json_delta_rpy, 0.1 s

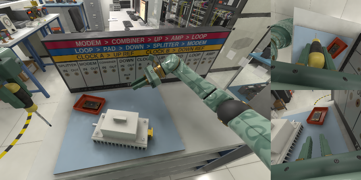R 566 -55 128, -9 88 -47, 100 10 -1, 20. L 398 277 264, -1 0 -100, 100 4 -1, 29. Base. Head -7 44. Camera 161 -9 493, 71 -9 -70, -12 -99 0

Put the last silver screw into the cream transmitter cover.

{"left": {"position": {"x": 6.3, "y": -20.9, "z": 0.6}, "rotation": {"roll": 0.1, "pitch": 0.1, "yaw": -1.5}, "grip": 0.00}}
